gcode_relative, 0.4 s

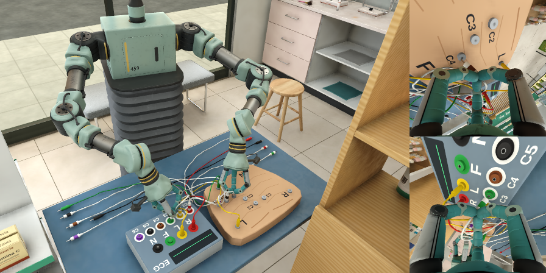R 673 -58 106, 27 39 -88, -96 14 -23, 2, tips 0 -11 132, 6 3 130, -8 5 132. L 653 169 91, 43 -21 -88, 77 59 24, 1, tips 0 8 133, 6 -3 129, -8 -6 133. Base. Camera 1313 -240 929, -73 32 -61, 37 93 4

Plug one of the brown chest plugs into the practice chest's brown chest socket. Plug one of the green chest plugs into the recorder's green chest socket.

T1 G91 G1 X-3.1 Y-10.2 Z0.6 A0.0 B0.0 C0.0 S0.6
T1 M100 (thumb) 0.0 3.3 -2.1
T1 M100 (index) -3.6 -1.8 -2.6
T1 M100 (middle) 4.5 -2.2 -3.0
T2 G91 G1 X-13.4 Y8.1 Z3.1 A0.0 B0.0 C0.0 S0.0
